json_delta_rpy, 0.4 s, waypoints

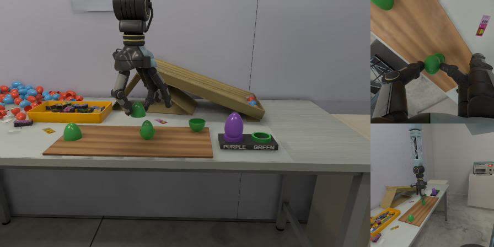R 604 -100 118, 0 1 -100, 76 -64 0, 34, tips 0 -30 175, 30 102 174, 0 28 177, -30 95 176. Camera -148 -324 355, 93 10 -35, 11 -99 1

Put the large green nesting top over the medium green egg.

{"arm": {"position": {"x": 10.3, "y": -23.6, "z": -6.8}, "rotation": {"roll": -0.2, "pitch": -0.2, "yaw": 0.0}, "grip": 0.13, "thumb": {"thumb_x": 0.0, "thumb_y": 10.0, "thumb_z": -2.8}, "index": {"index_x": 0.0, "index_y": 5.9, "index_z": -4.4}, "middle": {"middle_x": 0.0, "middle_y": -16.1, "middle_z": -4.9}, "ring": {"ring_x": 0.0, "ring_y": -0.4, "ring_z": 0.2}}}
